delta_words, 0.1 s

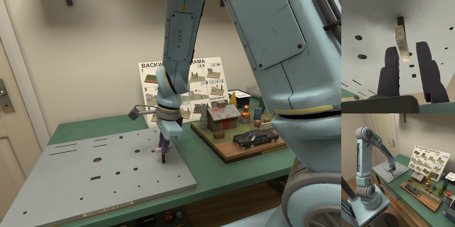R -35 292 459, -20 98 -7, 30 0 -95, 19. Base. Camera 370, -1 39 92, 100 3 0

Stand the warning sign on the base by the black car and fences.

R down 13 near 2 close 1
